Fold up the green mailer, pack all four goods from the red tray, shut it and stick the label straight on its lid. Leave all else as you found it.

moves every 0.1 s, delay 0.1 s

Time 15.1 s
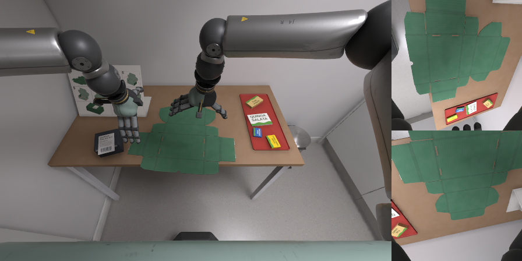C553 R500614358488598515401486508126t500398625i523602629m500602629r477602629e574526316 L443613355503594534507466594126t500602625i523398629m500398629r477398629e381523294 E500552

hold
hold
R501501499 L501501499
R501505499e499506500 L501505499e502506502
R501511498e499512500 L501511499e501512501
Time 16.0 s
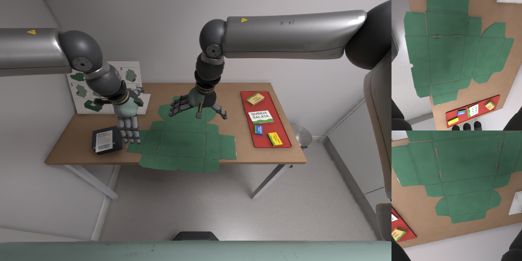C553 R500615357488598515401486508126t500398625i523602629m500602629r477602629e574528316 L443614355503594534507466594126t500602625i523398629m500398629r477398629e381525295 E500552

R501520499e499521500 L501520499e501521501
R501520499e499522500 L501519498e501522501
R501520499e499523501 L501520498e501522501
R500519499e499522501 L501520499e501522502
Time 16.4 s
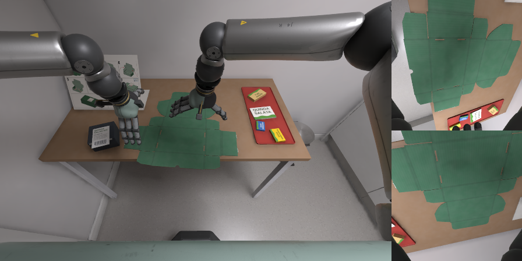C553 R500616358488598515401486508126t500398625i523602629m500602629r477602629e574528316 L443614355503594534507466594126t500602625i523398629m500398629r477398629e381525295 E500552

R501518499e499520500 L501518499e501520502
R501518499e499520500 L501517499e501519501
R501520498e499521500 L501519499e501521501
R501521498e499523501 L501520499e501522502
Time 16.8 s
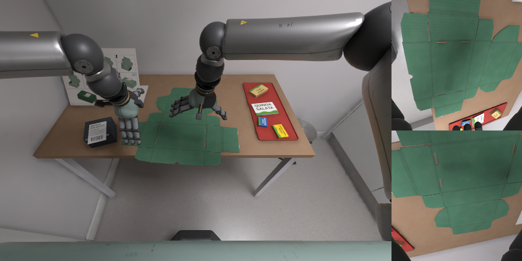C553 R500616358487598515401486508126t500398625i523602629m500602629r477602629e574528316 L443614355503594534507466594126t500602625i523398629m500398629r477398629e381525295 E500552

R501518499e499521501 L501518499e501520501
R501517499e499520500 L500518499e501519501
R501517499e499519500 L501517499e501520501
R500512499e499517499 L501512499e501517500
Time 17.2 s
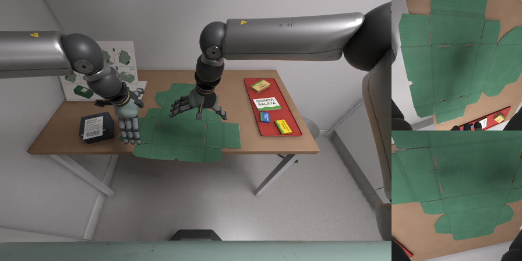C553 R500616357488598515401486508126t500398625i523602629m500602629r477602629e574528316 L443615355503594534507466594126t500602625i523398629m500398629r477398629e381525295 E500552

R500505499 Le501509500
hold
L501499498
hold
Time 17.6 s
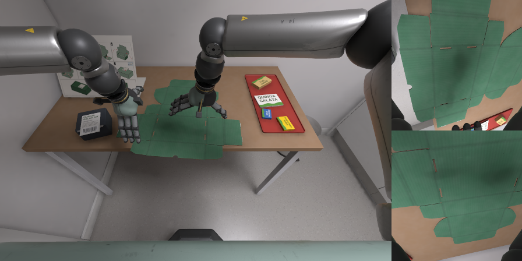C553 R500614358487598515401486508126t500398625i523602629m500602629r477602629e574526316 L443612355503594534507466594126t500602625i523398629m500398629r477398629e381523294 E500552

hold
R499517511498500497500t500501501i500499501m500499501r500499501 Lt500500501i500501501m500501501r500501501
R496534522496500494500t500505504i500495503m500495503r500495503 Lt500496504i500505503m500505503r500505503
R495542527495500493500t500506505i500494504m500494504r500494504 L500500500t500495505i500506504m500506504r500506504
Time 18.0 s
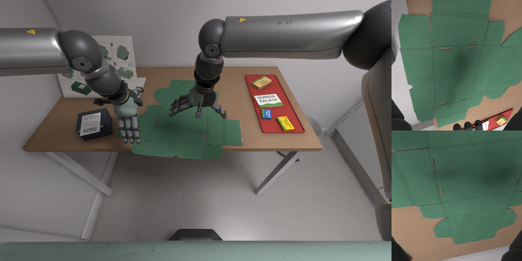C553 R499619361490599512401489508126t500398626i523601629m500601629r477601629e566530319 L443613355503594534507466594126t500603625i523399629m500399629r477399629e381523295 E500552

R495540527496500494500i500494503m500494503r500494503 Lt500494505i500505503m500505503r500505503
R496536522497500495500t500502502i500499501m500499501r500499501 Lt500494505i500506503m500506503r500506503
R498532515498500496500t500510507i500495504m500495504r500495504 Lt500494505i500505503m500505503r500505503
R500528507t500502502i500499501m500499501r500499501 Lt500495504i500505503m500505503r500505503
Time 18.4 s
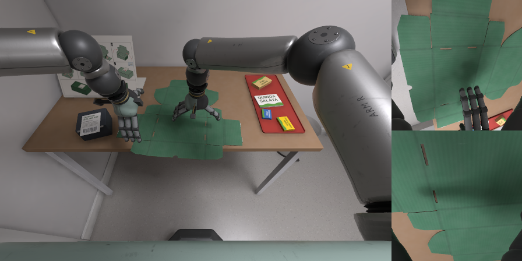C553 R497636371499600505400499508126t500403630i523596633m500596633r477596633e549541320 L443613355503594534507466594126t500596631i523407634m500407634r477407634e381523294 E500552

R501524501t500504503i500497502m500497502r500497502 Lt500495504i500505503m500505503r500505503
R501514499t500497498i500502498m500502498r500502498 Lt500495504i500505503m500505503r500505503
Ri500501499m500501499r500501499 Lt500495504i500505504m500505504r500505504
Lt500495504
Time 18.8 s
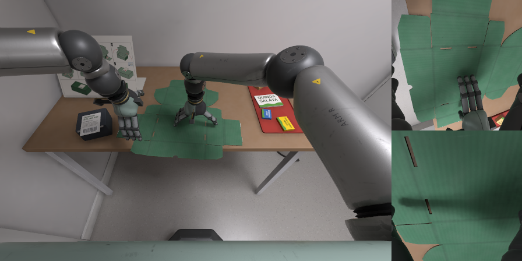C553 R497645373500600505400500508126t500406632i523594634m500594634r477594634e547546320 L443613355503594534507466594126t500591635i523412637m500412637r477412637e381523294 E500552

Lt500494504i500504503m500504503r500504503
Lt500494504i500505503m500505503r500505503
Lt500494504i500505503m500505503r500505503
Lt500495503i500505503m500505503r500505503
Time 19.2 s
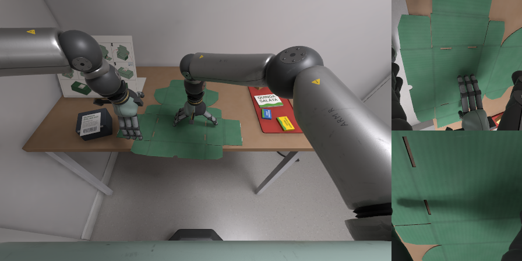C553 R497644373500600505400500508126t500404631i523594634m500594634r477594634e547546320 L443613355503594534507466594126t500585639i523417641m500417641r477417641e381523295 E500552

R501501499 Lt500495503i500504503m500504503r500504503
R501504499 Lt500495503i500504503m500504503r500504503
R501505498 Li500504503m500504503r500504503
R501505499 Lt500496502i500506502m500506502r500506502
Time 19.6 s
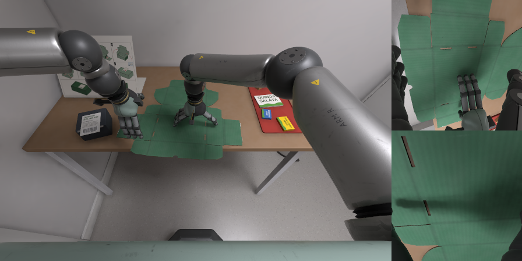C553 R497646373500600505400500508126t500404631i523594634m500594634r477594634e547547320 L443613355503594534507466594126t500580643i523422644m500422644r477422644e381523295 E500552

R502505499 Lt500496502i500507502m500507502r500507502
R501505499 Lt500496501i500506501m500506501r500506501
R501505499e495502500 Li500504500m500504500r500504500
R501505498 Lt500497500i500505500m500505500r500505500
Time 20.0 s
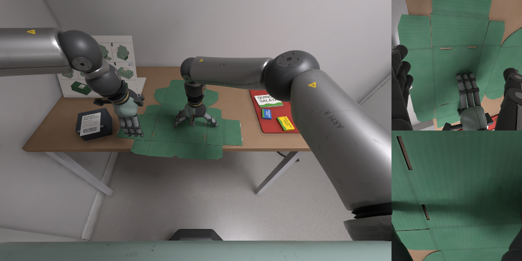C553 R497648373500600505400500508126t500404631i523594634m500594634r477594634e546548320 L443613355503594534507466594126t500575645i523429647m500429647r477429647e381523294 E500552

R501505498 Lt500498500i500505500m500505500r500505500
R501506499 Lt500496500i500505500m500505500r500505500
R501498499 Lt500495500i500505500m500505500r500505500
Rt500501501i500498501 Lt500495500i500504500m500504500r500504500
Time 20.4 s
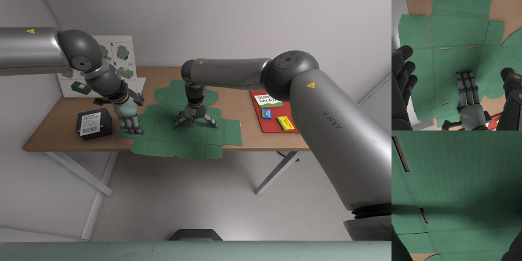C553 R497649373499600506400499508126t500404630i523595633m500595633r477594634e546548321 L443613355503594534507466594118t500572645i523436647m500436647r477436647e381523295 E500552

Lt500495500i500504500m500504500r500504500
Lt500496500i500504500m500504500r500504500
Lt500496500i500504500m500504500r500504500
Lt500495500i500504500m500504500r500504500
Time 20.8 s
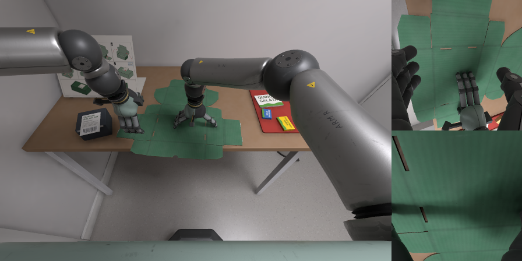C553 R497648373499600505400499508126t500404631i523594633m500595633r477594634e546547320 L443613355503594534507466594107t500566645i523441647m500441647r477441647e381523294 E500552

Lt500495500i500505500m500505500r500505500
Lt500495500i500505500m500505500r500505500
R502500498 Lt500496500i500505500m500505500r500505500
R502502498 Lt500496500i500505500m500505500r500505500
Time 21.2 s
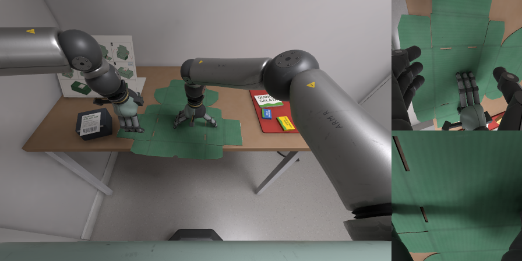C553 R497649373500600505400499508126t500404631i523594633m500595634r477594634e546547320 L443613355503594534507466594096t500560645i523446647m500446647r477446647e381523294 E500552

Lt500496500i500505500m500505500r500505500
R501502499 Lt500496500i500505500m500505500r500505500
R503503499 Lt500495500i500505500m500505500r500505500
R511503497 Lt500495500i500505500m500505500r500505500
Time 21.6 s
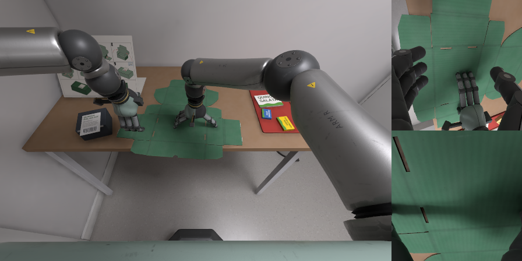C553 R497649373499600505400499508126t500404631i523595633m500595633r477594634e546548321 L443613355503594534507466594087t500556645i523452647m500452647r477452647e381523295 E500552

R520503495m500499500 Lt500495500i500505500m500505500r500505500
R528503494500499499500 Lt500495500i500505500m500505500r500505500
R532504491500498499500 Lt500495500i500505500m500505500r500505500
R531504486500498499500 Lt500495500i500505500m500505500r500505500
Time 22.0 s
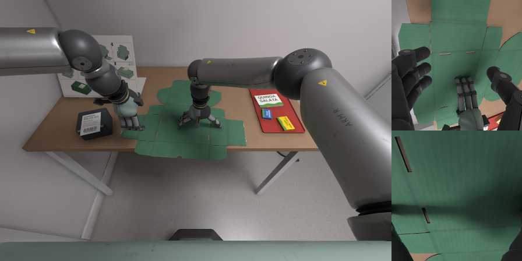C553 R505649372499600506400499507126t500404631i523596633m500594633r477594634e557546321 L443613355503594534507466594076t500551645i523458647m500458647r477458647e382523295 E500552

R526504480500497499500i500497502 Lt500495500i500505500m500505500r500505500
R520504474499496499500 Lt500495500i500505500m500505500r500505500
R515505469499495499500i500496502 Lt500495500i500505500m500505500r500505500
R509505470500494499500 Lt500496500i500505500m500505500r500505500
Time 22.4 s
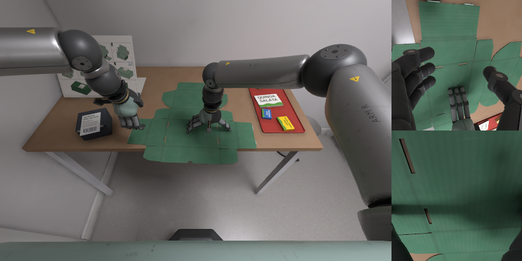C553 R514649364499600506400499503126t500404631i523596633m500594634r477594634e570544320 L443613355503594534507466594065t500546645i523463647m500463647r477463647e381523295 E500552

R506505473500495499500 Lt500496500i500505500m500505500r500505500
R503505483499497498500 Lt500495500i500505500m500505500r500505500
R502505492 Lt500495500i500505500m500505500r500505500
Rt500502502 Lt500495500i500505500m500505500r500505500
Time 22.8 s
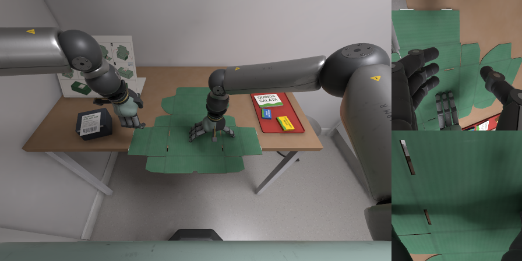C553 R515649356498600506400499498126t500403630i523595633m500594634r477594634e574544319 L443613355503594534507466594055t500541645i523469647m500469647r477469647e381523295 E500552

Ri500496502 Lt500495500i500505500m500505500r500505500
Rt500503502m500501500 Lt500495500i500505500m500505500r500505500
Lt500495500i500505500m500505500r500505500
Lt500495500i500505500m500505500r500505500
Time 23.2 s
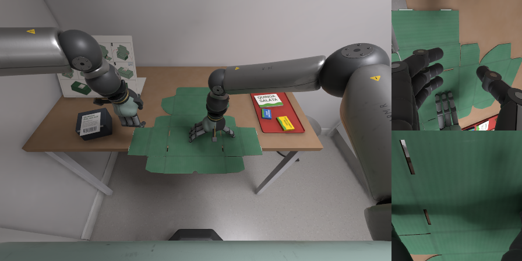C553 R515649356498600505400498499126t500403630i523594633m500594633r477594634e574544319 L443613355503594534507466594044t500536645i523475647m500475647r477475647e381523295 E500552

Rt500503502 Lt500494500i500505500m500505500r500505500
Lt500494500i500505500m500505500r500505500
Rt500504503 Lt500494500i500505500m500505500r500505500
Lt500494500i500505500m500505500r500505500
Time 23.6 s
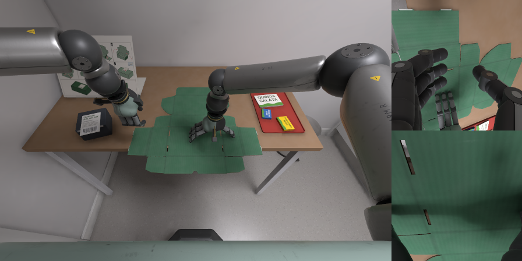C553 R515649356498600505400498498126t500403630i523594633m500595633r477594634e574544319 L443613355503594534507466594032t500530645i523481647m500481647r477481647e381523295 E500552

Rm500499500 Lt500494500i500505500m500505500r500505500
R502505494 Lt500494500i500505500m500505500r500505500
R501504493t500505503 Lt500494500i500505500m500505500r500505500
R501504493 Lt500494500i500505500m500505500r500505500
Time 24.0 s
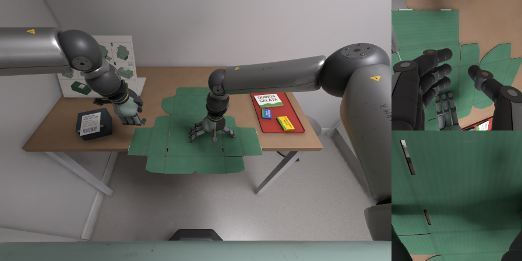C553 R515649355498600505400498498126t500403630i523594633m500594633r477594634e574544319 L443613355503594534507466594020t500524645i523486647m500486647r477486647e381523295 E500552

Rt500505503i500497502 Lt500494500i500505500m500505500r500505500
Rt500504503 Lt500494500i500506500m500506500r500506500
R502505497t500501501r500501499 Lt500494500i500506500m500506500r500506500
Ri500497502m500498501r500499500 Lt500494500
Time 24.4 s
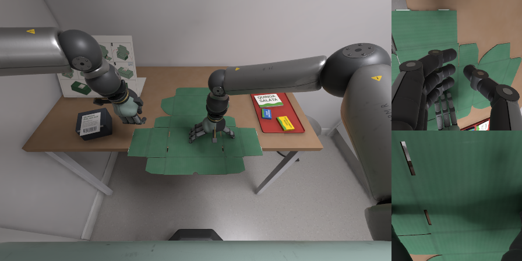C553 R515649355499600505400499499126t500405631i523594633m500594634r477594634e574544319 L443613355503594534507466594007t500517645i523492647m500492647r477492647e381523295 E500552

R501502497t500504503m500497502r500498501 L505502495t500494500
R502492497t500506504i500495503m500496503r500496502 L517509484501499500500t500494500
R504483500501499501500t500511507i500492505m500492505r500494504 L529516474502498500500t500494500
R510480506503500507500t500521511i500487507m500487507r500489507 L534518469503498500500t500497499i500501499m500501499r500501499
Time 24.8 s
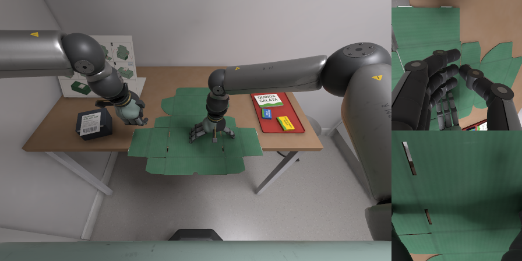C553 R516647354499600505400499498126t500408633i523592635m500591635r477592635e576542318 L448616351502594535506465593000t500511646i523496647m500495647r477496647e385524298 E500552

R517483510503501513500t500531512i500482508m500482508r500483508 L535518468t500489494i500506497m500506497r500506497
R519486512504501515500t500493497i500501500m500501500r500501500 L532517471502499500500t500489494m500507497
R512492508503501510500t500487495i500504500m500503500r500502500 L519510483t500496498i500501500m500504499r500501500
Rt500488496i500502501m500502501r500501501 Lt500499500i500498501m500503499r500498501
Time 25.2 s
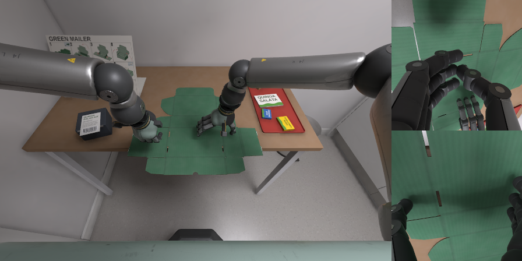C553 R521640359482598511402482499126t500421642i523582641m500581641r477583640e592542313 L460623339501592538504462592000t500507644i523500644m500494647r477500644e394525306 E500552

Rt500501502i500494505m500494505r500493505
Rt500508505i500490506m500490506r500490506 L497500499t500499499
Rt500511506i500488504m500488504r500489505
Rt500512504i500488502m500488502r500488503
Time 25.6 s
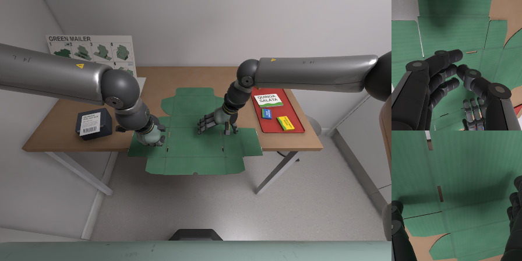C553 R521640359481598511402481499126t500418642i523577645m500577645r477577645e593542313 L461623338502592538504462592000t500509645i523498646m500494647r477498646e395526306 E500552

Rt500511502i500489501m500489500r500489501
R500499499t500507501i500490500m500490500r500490500 Lt500497499
Ri500490500m500490500r500491500 L500500498
R504496503501501504500t500503500i500490500m500490500r500490500 L506502494
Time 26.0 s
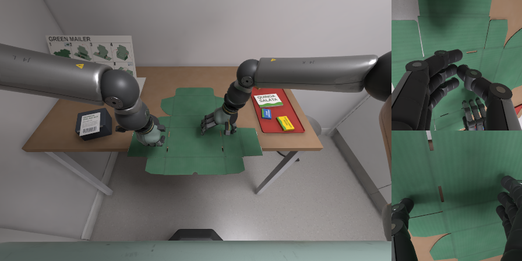C553 R521640359481598511402481499114t500430645i523562647m500562647r477563647e592542313 L461623338502592538504462592000t500509644i523498646m500494647r477498646e394526306 E500552

R509492507502502508500t500506500i500490500m500489500r500490500 L514506487501499500500
R515490510502502513500t500509500i500489500m500489500r500489500 L524512479502498500500
R519489513504502516500t500511500i500489500m500489500r500489500 L531517472502498500500e548500522
R522488515505502518500t500511500i500488500m500488500r500488500 L534519469502498500500e562493521
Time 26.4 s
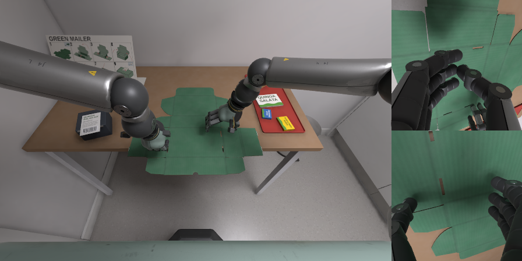C553 R525637363468594514405467501094t500437645i523550647m500549647r477551647e605544306 L468628332501592540502460592000t500509644i523498646m500494647r477498646e408526313 E500552

R522487515505501518500t500511500i500495500m500495500r500489500 L533518469502498500500
R521487515505501518500t500511500i500495500m500495500r500495500 L526519474
R519487515505502518500t500511500i500496500m500497500r500496500 L516519483501499500500e540509508
R518488515504502518500t500511500i500496500m500497500 L506521491e530503504
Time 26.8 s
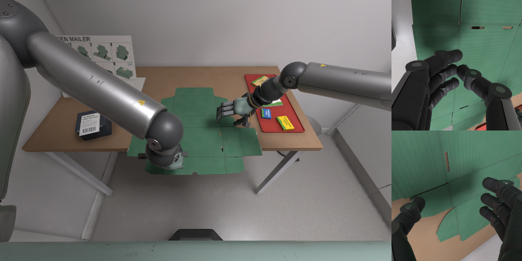C553 R533631370445581522417444499074t500449645i523541647m500541647r477540647e617550295 L480636321500591542500458591000t500509644i523498646m500494647r477498646e431527319 E500552

R518488515504502518500t500504500m500498500r500497500 L501518497
R519488515505502518500t500517498i500490499m500490499r500490499 L499511499
R519489516505502517500t500500499i500499500m500499500r500499500
R516493516505502516500t500501500r500502500 L499500499
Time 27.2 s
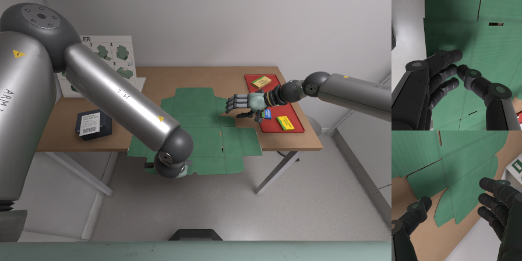C553 R542626377426562528435424497056t500460645i523535646m500534646r477534646e624556288 L481642319499591542499458591000t500509644i523498646m500494647r477498646e435529319 E500552

R512500516504502514500t500500501i500503500m500503500r500503500
R507509517503501509500t500501500i500502500m500502500r500502500
R502518519
R497523520r500501500
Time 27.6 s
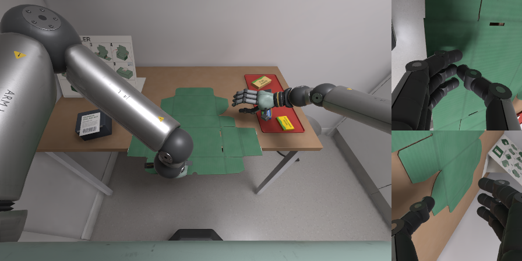C553 R547627385418547532449414494059t500460645i523537646m500537646r477537646e621563290 L481642320499591542500458591000t500509644i523498646m500494647r477498646e435529319 E500552

R496525519500501500500
R497517511
hold
hold
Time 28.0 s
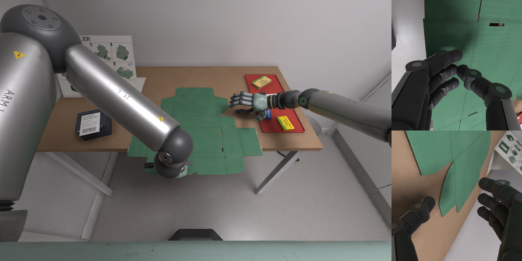C553 R546636392418547532449414494059t500460645i523538646m500537646r477537646e615568295 L481642319499591542499458591000t500509644i523498646m500494647r477498646e435529319 E500552

hold
hold
hold
R498499500
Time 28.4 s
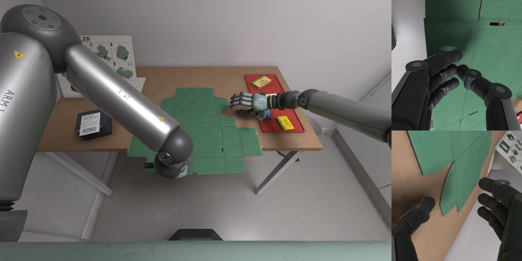C553 R546636392418547533449414494059t500460645i523538646m500537646r477538646e615568295 L481642319499591542500458591000t500509644i523498646m500494647r477498646e435529319 E500552

R497499500 L497500500
hold
L498500499
hold
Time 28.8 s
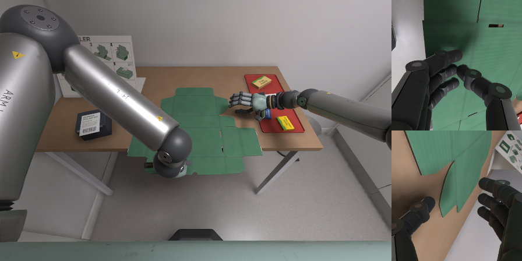C553 R545636392418547533449414494059t500460645i523538646m500537646r477538646e615568295 L480642320499591542500458591000t500509644i523498646m500494647r477498646e434530319 E500552

hold
L500505499
L499511499
L499514499
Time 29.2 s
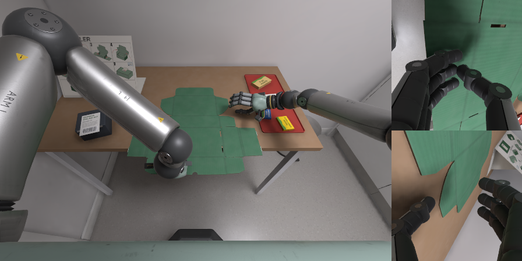C553 R545636392418547533449414494059t500460645i523538646m500537646r477538646e615568295 L480645320499591542500458591000t500509644i523498646m500494647r477498646e435532320 E500552

L499514499
L500514499
R497498499 L499513499
R486498499 L499507499t500498499
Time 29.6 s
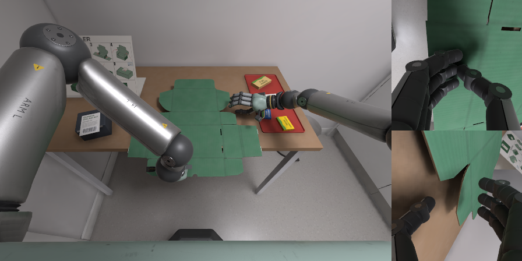C553 R545636392418547533449414494059t500460645i523538646m500537646r477538646e615568295 L480651320499591542500458591000t500509644i523498646m500495647r477498646e435537321 E500552

R474498499e491500509
R469499498
R468499498
R469500498 Lm500502499
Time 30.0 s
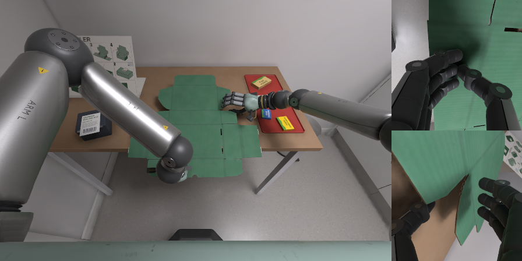C553 R534636392418547533449414494059t500460645i523538646m500537646r477538646e612569298 L480652320499591542500458591000t500509645i523498646m500495647r477498646e436538321 E500552

R469499499
R469499499
R471499498
R482499498
